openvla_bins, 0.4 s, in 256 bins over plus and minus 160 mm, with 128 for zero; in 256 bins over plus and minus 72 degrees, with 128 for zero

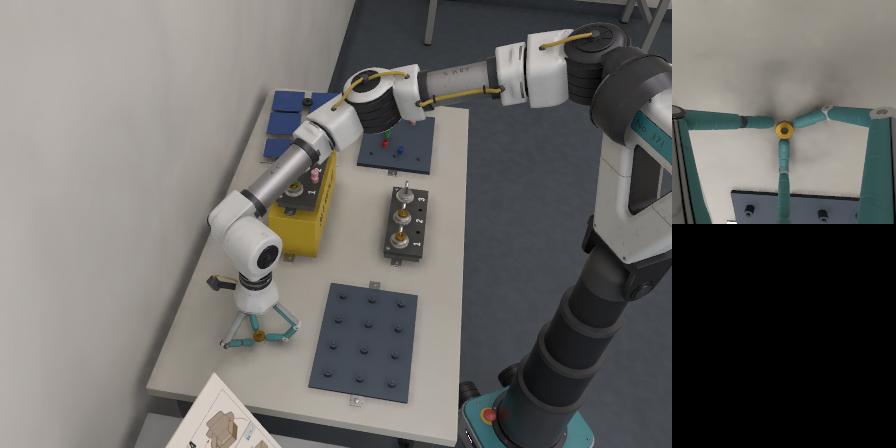R -159 245 1242, -6 71 70, 64 -51 58, 28, tips 0 -21 167, 18 10 167, -18 10 167. Base. Camera 1063, 2 -67 -74

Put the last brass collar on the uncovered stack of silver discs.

128 128 128 128 128 128 29 128 132 128 125 127 128 131 127 127 128 128 128
